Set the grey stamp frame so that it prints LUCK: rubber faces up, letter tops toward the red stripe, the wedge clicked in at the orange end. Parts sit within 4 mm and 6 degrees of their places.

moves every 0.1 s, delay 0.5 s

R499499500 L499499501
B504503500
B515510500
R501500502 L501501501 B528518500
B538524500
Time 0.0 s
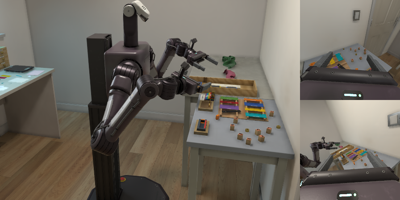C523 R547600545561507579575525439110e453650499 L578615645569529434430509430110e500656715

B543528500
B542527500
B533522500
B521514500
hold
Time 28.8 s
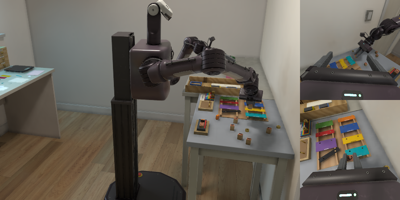C523 R625660617525575562593500462018e553578524 L606615658569529434430509430110e527656728

R445501481500496501500e458518471
R445502481500496501500e455521474
R447503482500496500500e453524479
R450505482500496500500
R461507486500497501500
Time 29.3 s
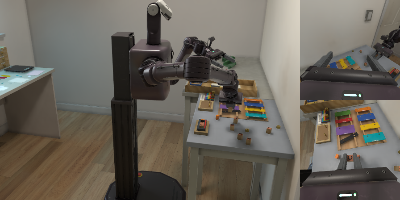C523 R595660606520574564595499470018e533582505 L606615658569529434430509430110e527656728

R474509491500498501500
R487510496
R495508499
R499505499
hold
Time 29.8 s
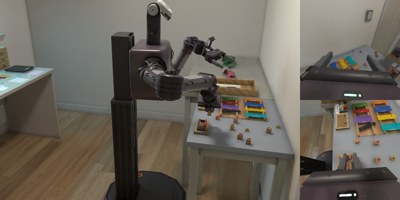C523 R568661596517574565597499476018e508594493 L606615658569529434430509430110e528656728

R499501500
hold
hold
hold
R499499500
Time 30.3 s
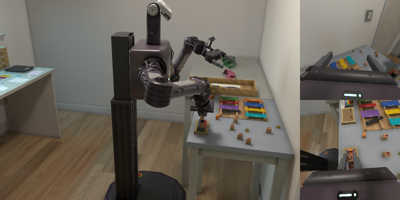C523 R563665594515574565597500478018e505597493 L606615658569529434430509430110e528656728

hold
R500499501
hold
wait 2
R499506500
R499512499
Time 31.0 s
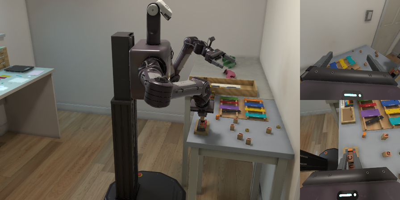C523 R563665594515574565597500478018e505597493 L606615658569529434430509430110e528656728

R499512499
R499510499
R499509499e502505499
R499509499e502506500
R498507498e500504500
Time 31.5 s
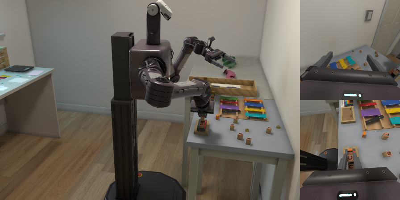C523 R563668594515574565598500478018e506597493 L606615658569529434430509430110e528656728

R499503498e499504500
R499501499
hold
hold
R499499500500499500514
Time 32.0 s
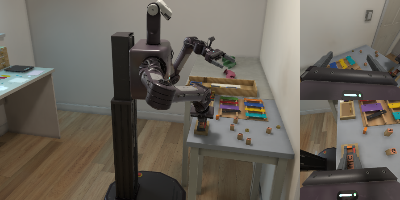C523 R563673593515574565597500478018e506599493 L606615658569529434430509430110e527656728

hold
R500499500500500500500
hold
R499500500
hold
hold
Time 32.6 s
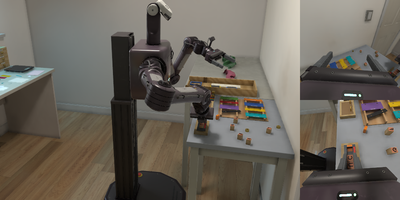C523 R563674593514574565598500478018e506600493 L606615658569529434430509430110e528656728

hold
R499492500
R502483498499501500500
R512476490496503502500
R524474481493506505500
R536483473490510506500
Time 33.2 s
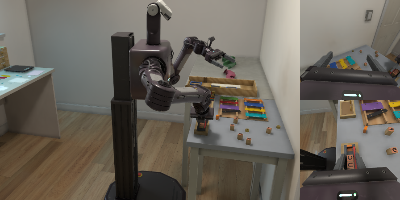C523 R563674593515574565598500478032e506600493 L606615658569529434430509430110e528656728

R543494468488512507500
R546500466488513506500e534480511
R546501466488514505500
R544503465487514504500
R541506468488513504500
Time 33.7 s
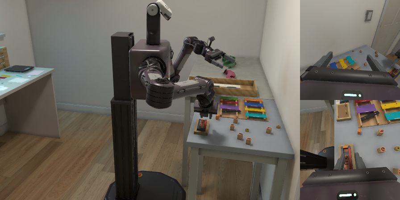C523 R569664589515578560596502473032e507597493 L606615658570529434430509430110e528656728

R531511476491510503500
R519516485494507501500
R508515492
R501509497
R499505500
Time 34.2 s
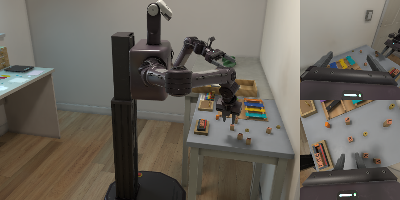C523 R596664569518592534585503447032e527587501 L606615658570529434430509429110e528656728

R499503501
hold
R499499500
hold
R499499500
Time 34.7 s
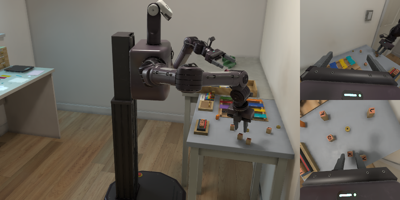C523 R604671563519595526580500440032e532587503 L606615658569529434430509430110e528656728

R499500500
R499506500
R499512500
R499514500
R499513499
R499508500500499500500
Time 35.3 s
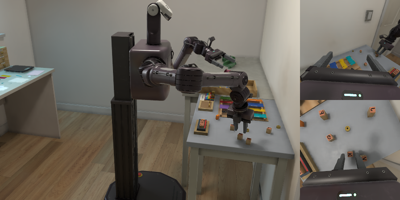C523 R604671563519595526580500440032e532588503 L606615658569529434430509430110e528656728

hold
R499499500
R499499500500500500467
hold
hold
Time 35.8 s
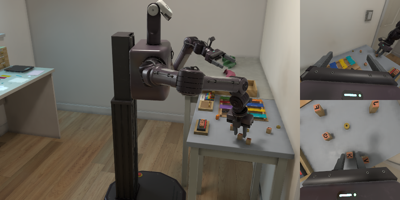C523 R604678563519595526580500441032e533590503 L606615658569529434430509430110e528656728

hold
hold
hold
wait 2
R499493500
R498484500500501500500
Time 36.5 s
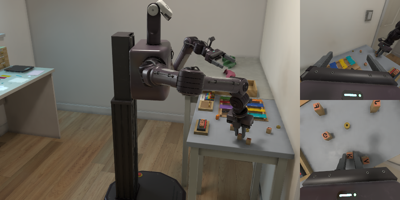C523 R604678563518595526581500441019e533590503 L606615658569529434430509430110e528656728

R496471503500507500500e496486501
R492464506499513502500e497484502
R488469510499522503500e500488503
R484481514500529504500
R483490515500532503500
R483496515500533502500
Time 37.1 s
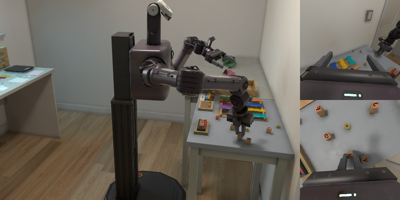C523 R604673563519595526579501439018e532587503 L606615658569529434430509430110e528656728

R482498515501533501500
R482498515501533501500e514491511
R482498515502534501500e516482517
R482498515502534501500e516475521
R483498515502533502500e517473525
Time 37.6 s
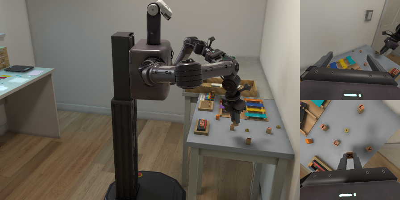C523 R597662570524596514541503409018e533583505 L606615658569529434430509430110e527656728

R483499514502533502500e516473528
R482499514501534502500e516473532
R482499514501534502500e515475534
R482499514500534503500e513476536
R482500514500534503500e512483535
